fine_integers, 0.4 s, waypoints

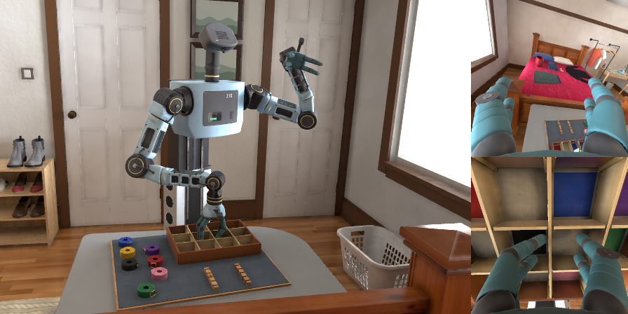R 297 -189 53, -2 -2 -100, -42 -91 3, 43, tips 19 -11 131, 19 48 134, -19 49 134, -19 -28 131. L 407 158 711, 80 -59 -13, -56 -80 21, 112, tips 19 66 131, 19 -66 131, -19 -66 131, -19 66 131. Base. Camera 1416 -1171 739, -69 68 -24, 69 72 4
29687,-18865,5338,30422,-6684,-205,4341,1873,-1133,13097,1857,4828,13393,-1857,4867,13391,-1857,-2778,13098,40718,15768,71092,19722,-4241,16153,11170,1858,6611,13104,1857,-6614,13101,-1857,-6614,13101,-1857,6615,13101,0,0,0

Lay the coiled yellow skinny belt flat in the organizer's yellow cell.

29687,-18865,7338,30370,-6659,-87,5496,1873,-1195,13161,1857,6023,13199,-1857,6916,12803,-1857,-2834,13088,40718,15736,71095,19714,-4250,16170,11170,1858,6612,13103,1857,-6616,13100,-1857,-6616,13100,-1857,6616,13100,-49,-21,-3
